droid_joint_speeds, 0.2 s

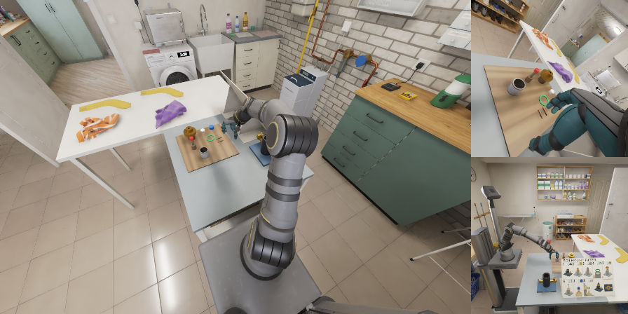R joints 41 29 24 91 24 38 -62, 557 -112 161, 0 1 -100, 91 41 0, 57, tips 12 4 105, 18 74 105, 3 74 105. Torso joints 577. Base. Head -26 50. Camera 9 124 695, 58 -28 -77, -44 -90 0

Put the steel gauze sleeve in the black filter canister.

[-0.42, 0.35, 0.12, -0.32, -0.21, 0.04, -0.09, 0.28, 0.005, -0.007, 0.000, -0.005, 0.004, 0.000, 0.000, 0.000, 0.000, 0.000, 0.000, 0.000, 0.00, 0.00, 0.00]
